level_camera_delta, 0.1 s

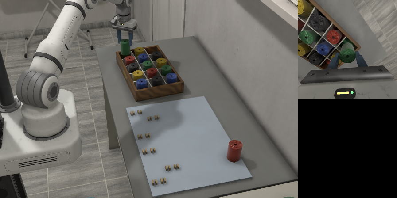R -127 893 1661, 0 100 0, -91 0 40, 49. Base. Camera 1804, -1 60 80, 100 1 0

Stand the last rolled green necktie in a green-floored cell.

R500507500500500500497
